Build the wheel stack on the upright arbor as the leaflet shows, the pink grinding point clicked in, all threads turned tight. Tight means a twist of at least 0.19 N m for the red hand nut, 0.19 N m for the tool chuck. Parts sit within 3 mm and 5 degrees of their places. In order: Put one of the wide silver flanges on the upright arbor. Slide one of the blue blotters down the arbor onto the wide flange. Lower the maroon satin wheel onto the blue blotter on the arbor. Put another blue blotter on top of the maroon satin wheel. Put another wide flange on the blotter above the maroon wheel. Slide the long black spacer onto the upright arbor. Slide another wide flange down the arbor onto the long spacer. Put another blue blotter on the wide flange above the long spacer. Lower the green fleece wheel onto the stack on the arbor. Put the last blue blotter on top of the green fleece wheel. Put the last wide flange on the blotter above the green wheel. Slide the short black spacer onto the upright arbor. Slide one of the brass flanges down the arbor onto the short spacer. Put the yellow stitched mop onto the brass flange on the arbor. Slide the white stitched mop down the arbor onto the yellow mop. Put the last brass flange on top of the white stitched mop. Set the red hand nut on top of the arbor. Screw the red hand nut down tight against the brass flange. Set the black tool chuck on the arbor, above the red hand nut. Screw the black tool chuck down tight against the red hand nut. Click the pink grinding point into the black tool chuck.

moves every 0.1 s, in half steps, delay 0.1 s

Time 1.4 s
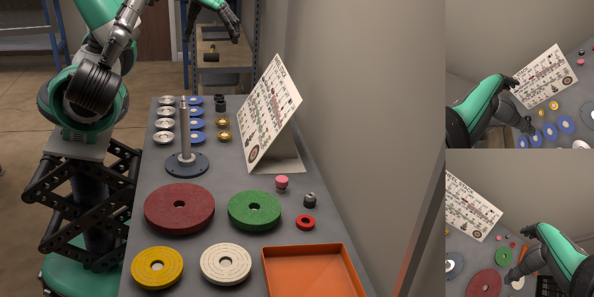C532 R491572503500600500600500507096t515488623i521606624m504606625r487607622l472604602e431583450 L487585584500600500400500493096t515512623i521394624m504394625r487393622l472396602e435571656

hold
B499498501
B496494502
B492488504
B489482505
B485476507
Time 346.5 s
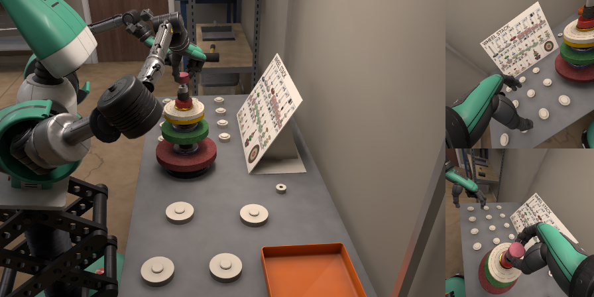C532 R469613539480597517565500576032t515523624i524570626m506569625r490542556l478542551e455583428 L444639608499598483400500504080t515501624i524406625m506405625r490460566l478461559e341619625

hold
hold
hold
R500506500
R502512499t505533488r500501499
R501516497
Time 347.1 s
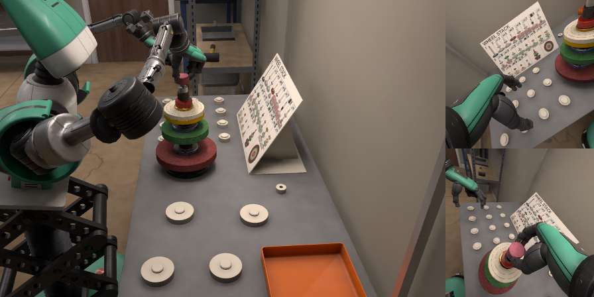C532 R469614539480596517565500576032t515522624i524570626m506569625r490542556l478542551e455584428 L444639608499598483400500504080t515501624i524406625m506405625r490460566l478461559e341619625

R499522498
R500526500e500500500
R500530500496500502500
Rt502533489i498482495
hold
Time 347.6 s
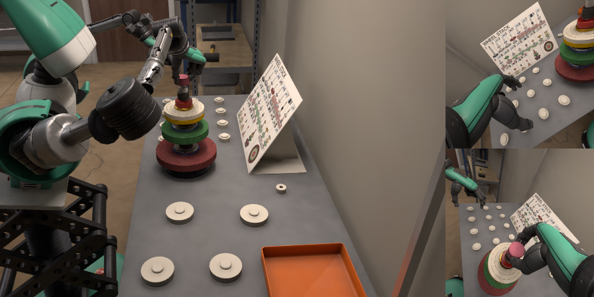C532 R469615539481596519565498576032t517523624i524570625m507568625r490543556l478542551e455583427 L444639608499598483400500504080t515501624i524406625m506405625r490460566l478461559e341619625

hold
R500526500
R500516500
R500506500
R500498500
R500492500
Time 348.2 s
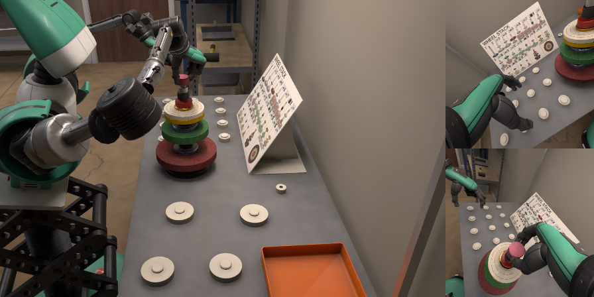C532 R469614539480596518565499576032t516522624i524570626m507568625r490543556l478542551e455583427 L444639608499598483400500504080t515501624i524406625m506405625r490460566l478461559e341619625

R500488500
R499486498
hold
hold
R499492498t501518496i499491498m500491497
R499496498t501500500i500499500m500499500
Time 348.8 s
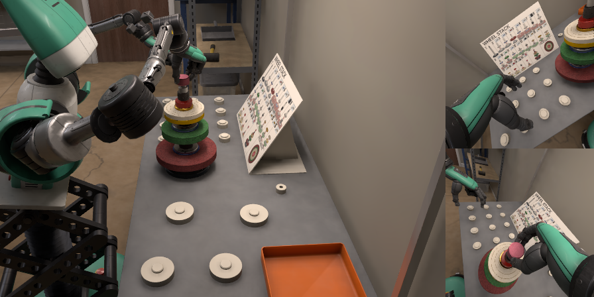C532 R469614539480597517565500576032t516522624i524570626m506568626r490543556l478542551e455583428 L444639608499598482400500504080t515501624i524406625m506405625r490460566l478461559e341619625

Rt500499500i500501500m500501500
R499494498t500499500i500502500m500502500
Rt500499500i500502500m500502500
Rt500498500i500502500m500502500
Rt500494499i499507499m500508499r500499504l500499503
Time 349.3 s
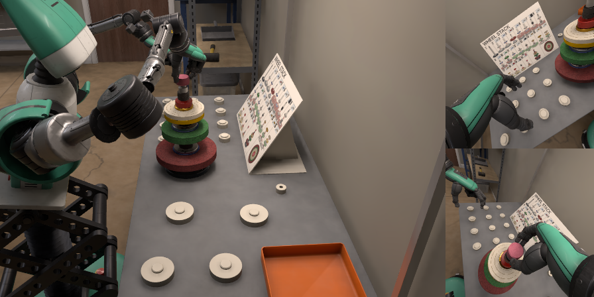C532 R469613539480597517565500576037t516520625i525573626m507571626r490543556l478542551e455583428 L444639608499598483400500504080t515501624i524406625m506405625r490460566l478461559e341619625

Rt500490499i499512499m500513499
Rt500489500i499512500m500513500r500498507l501498506
R500500500i500507500m500508500l500499504
Rt499497500r500500503l500500503
Rr500500502l500500502
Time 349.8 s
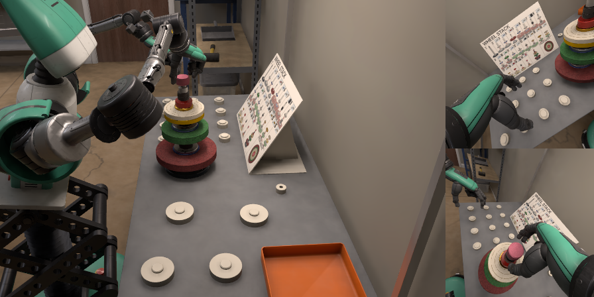C532 R469613539480597517565500576064t515507624i524586625m507586625r490541563l478540557e455583428 L444639608499598483400500504080t515501624i524406625m506405625r490460566l478461559e341619625

R502490495r500500502
R505472488
R512460467500504500500r500500502l501500501
R517460437499508498500e480498456
R520474411496512497500e471504434
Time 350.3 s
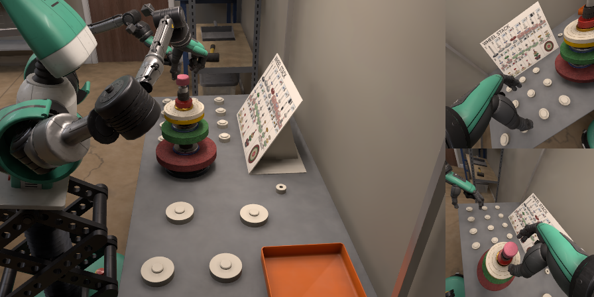C532 R471607534481597517566500575064t515508624i524586625m507586625r490541566l479540559e454583426 L444639608499598482400500504080t515501624i524406625m506405625r490460566l478461559e341619625

R519494396496516497500l500499501e465514423
R517512392496518497500e462526418
R517522392495518498500e461534419
R515524393495518498500
R515526393495518498500
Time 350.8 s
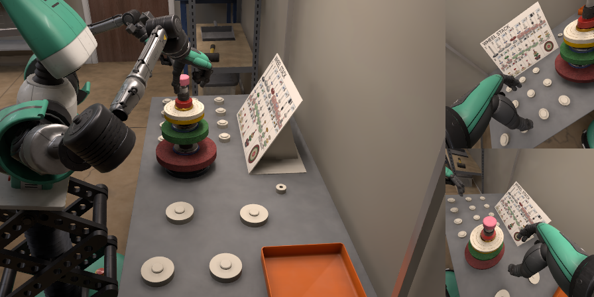C532 R476608507486597517577500564064t515508624i524586625m507586625r490541566l478539560e445588406 L444639608499598482400500504080t515501624i524406625m506405625r490460566l478461559e341620625

R514526392496518497500
R515526393496516497500
R514526396495518498500
R513526399495518498500
R511524416496516500500
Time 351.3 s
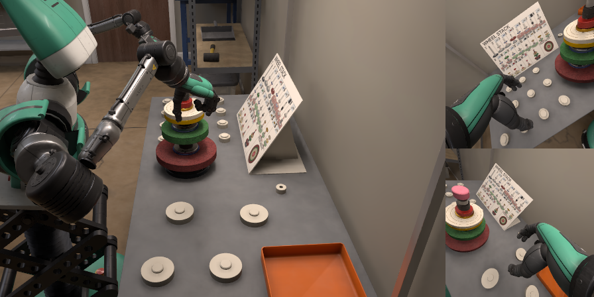C532 R480615480491598516586500551064t515508624i524586625m507586625r490541566l478539560e432601389 L444639608499598482400500504080t515501624i524406625m506405625r490460566l478461559e341619625

R508522442
R504516469
hold
hold
R500498500
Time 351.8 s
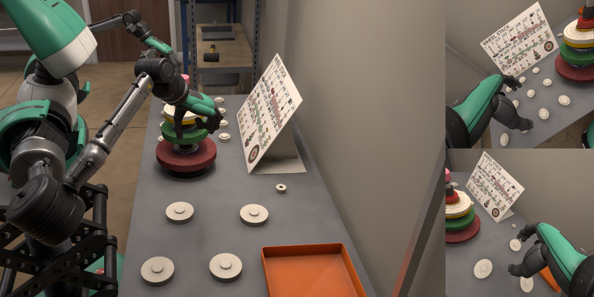C532 R482619469491598515589500546064t515508624i524586625m507586625r490541566l478539560e425609384 L444639608499598483400500504080t515501624i524406625m506405625r490460566l478461559e341619625

hold
hold
R500500500
hold
hold
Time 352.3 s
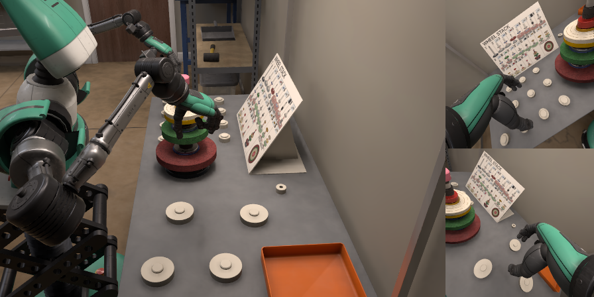C532 R482619468491598515589500546064t515508624i524586625m507586625r490541566l478539560e425609384 L444639608499598483400500504080t515501624i524406625m506405625r490460566l478461559e341619625

hold
hold
hold
hold
hold
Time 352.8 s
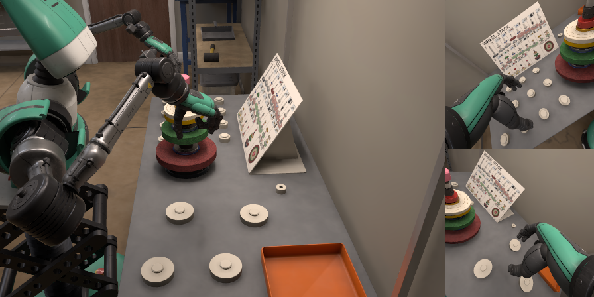C532 R482619468491598515589500546064t515508624i524586625m507586625r490541566l478539560e425609384 L444639608499598483400500504080t515501624i524406625m506405625r490460566l478461559e341619625

done
